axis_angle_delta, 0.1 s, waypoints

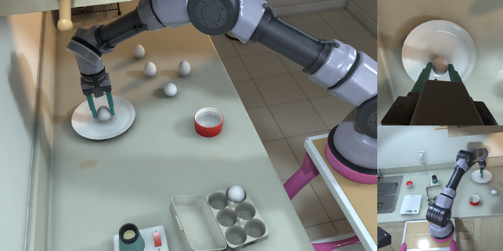R 861 -474 39, -1 -1 -100, -100 0 1, 42. Camera 786 404 847, -15 -68 -72, -97 23 -1

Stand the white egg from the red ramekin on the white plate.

position: 0.0 0.0 0.0; rotation: 0.95 0.32 0.05 0.6; gripper: 5.8
